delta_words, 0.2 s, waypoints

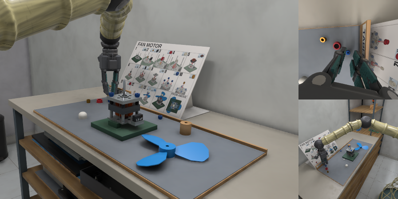R -160 258 1126, 0 100 -1, 92 1 39, 22. Camera 326, 1 26 97, 100 -3 0

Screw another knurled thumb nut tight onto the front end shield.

R left 1 down 3 away 3 tipaway 1
